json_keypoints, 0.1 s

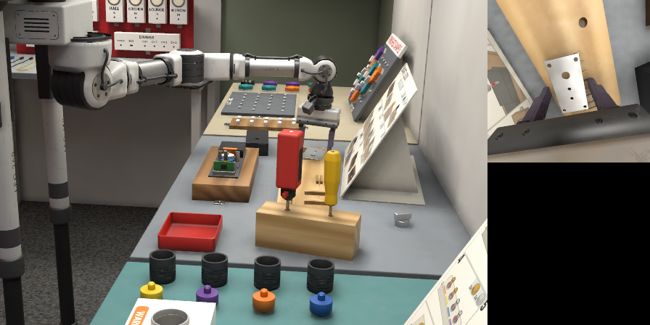R 761 384 890, -5 1 -100, -99 16 5, 67. Base. Camera 719 -1506 1405, -8 96 -28, 100 9 2
{"arm": {"points": [767.5, 383.0, 1009.8, 803.8, 376.9, 887.6, 718.2, 390.8, 892.4]}, "base": [0.0, 0.0, 0.000]}

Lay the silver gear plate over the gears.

{"arm": {"points": [767.6, 382.9, 1008.8, 784.1, 380.1, 887.7, 737.8, 387.5, 890.3]}, "base": [-0.1, 0.0, 0.000]}
